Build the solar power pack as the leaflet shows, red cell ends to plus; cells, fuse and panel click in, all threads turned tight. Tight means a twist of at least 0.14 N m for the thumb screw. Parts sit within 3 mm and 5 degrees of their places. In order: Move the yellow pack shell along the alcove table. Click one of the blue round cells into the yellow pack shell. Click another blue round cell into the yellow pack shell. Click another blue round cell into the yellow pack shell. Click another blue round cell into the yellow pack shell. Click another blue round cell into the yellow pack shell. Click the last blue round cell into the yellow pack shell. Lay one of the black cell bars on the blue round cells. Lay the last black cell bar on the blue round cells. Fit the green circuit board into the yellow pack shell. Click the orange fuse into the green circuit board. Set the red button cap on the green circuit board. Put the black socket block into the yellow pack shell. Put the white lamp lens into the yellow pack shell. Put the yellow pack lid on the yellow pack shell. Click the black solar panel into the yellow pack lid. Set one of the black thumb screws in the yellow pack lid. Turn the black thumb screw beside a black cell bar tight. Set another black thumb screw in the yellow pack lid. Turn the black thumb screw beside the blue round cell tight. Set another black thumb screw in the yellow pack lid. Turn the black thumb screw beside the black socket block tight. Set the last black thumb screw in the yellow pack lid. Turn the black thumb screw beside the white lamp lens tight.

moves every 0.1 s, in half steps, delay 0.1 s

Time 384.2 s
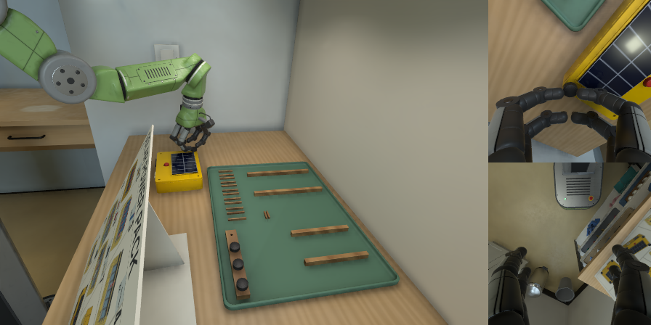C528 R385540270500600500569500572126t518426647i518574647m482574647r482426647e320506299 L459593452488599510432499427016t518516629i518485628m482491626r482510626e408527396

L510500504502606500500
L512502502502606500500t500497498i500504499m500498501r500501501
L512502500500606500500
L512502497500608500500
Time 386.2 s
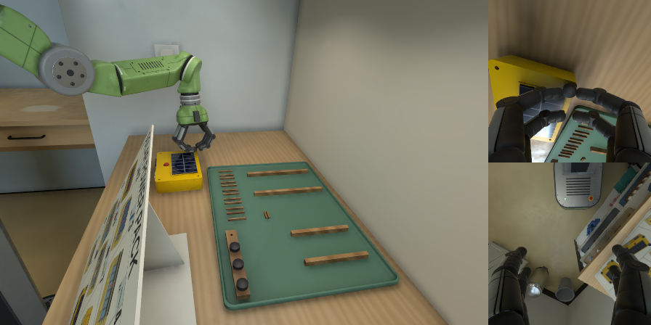C528 R385540270500600500569500572126t518426647i518574647m482574647r482426647e320506299 L465592445507599487588500547015t518515629i518484629m482487628r482512628e406524399

hold
Lt500495499i500508498m500504499r500496499
Lt500498499i500504499m500501500r500499500
Lt500500499i500501500m500498501r500502501
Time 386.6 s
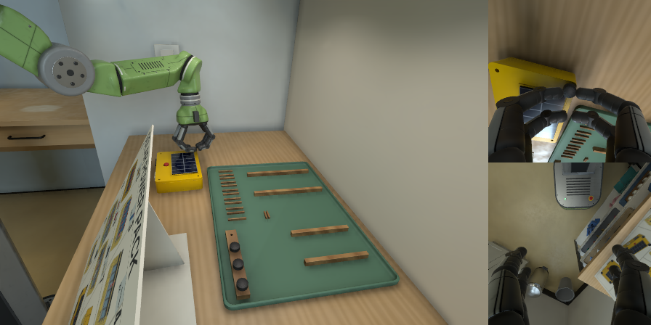C528 R385540270500600500569500572126t518426647i518574647m482574647r482426647e320506299 L465592445507599487589500546015t518515630i518484630m482490628r482510627e406524399

Lt500501500i500499500m500496501r500504501
Lt500502500i500498500m500495501r500504501
Lt500503500i500497500m500496500r500504500
Lt500504500i500496500m500496500r500504500
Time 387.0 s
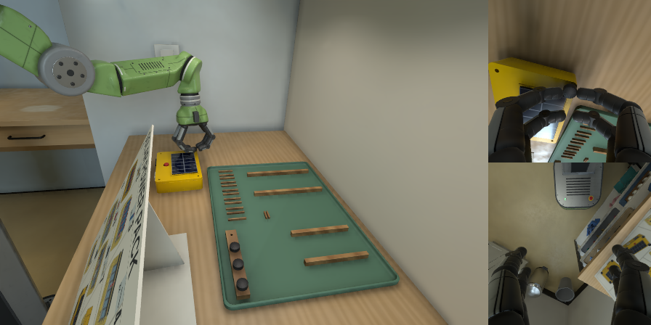C528 R385540270500600500569500572126t518426647i518574647m482574647r482426647e320506299 L465593445507599487589500546018t518517630i518483630m482487629r482513629e406524399

Lt500504500i500496500m500496500r500504500
Li500498500m500495501r500505501
Lt500502501i500499501m500495502r500505502
hold
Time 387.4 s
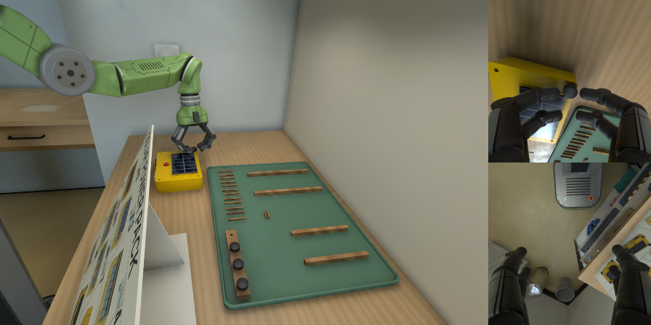C528 R385540270500600500569500572126t518426647i518574647m482574647r482426647e320506299 L465593445507599486588500547025t518521630i518479630m482482629r482518629e406524399

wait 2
Lr500501500
hold
L498500500
L498504500m500499500
L498504500
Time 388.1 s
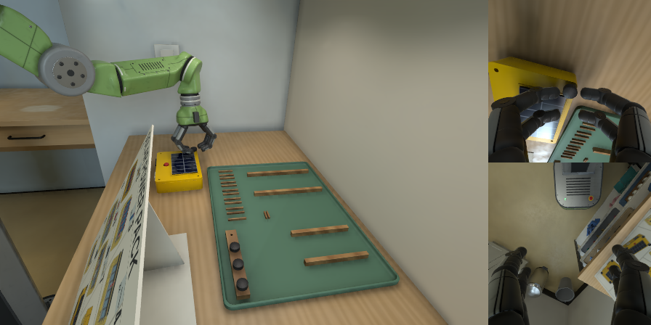C528 R385540270500600500569500572126t518426647i518574647m482574647r482426647e320506299 L465593445507599486588500547027t518522630i518479631m482479630r482521630e406524399

L498502500
hold
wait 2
L498498498
hold
